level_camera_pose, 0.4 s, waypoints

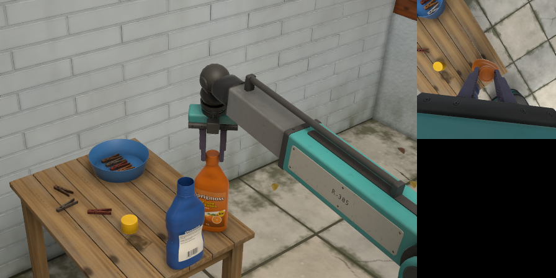R 36 919 1422, 1 98 21, 100 0 -6, 38. Camera 1887, 1 52 85, 100 -3 0
R509730606501598521600500494038

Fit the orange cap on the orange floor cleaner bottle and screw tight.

R509732606500600502600500492028
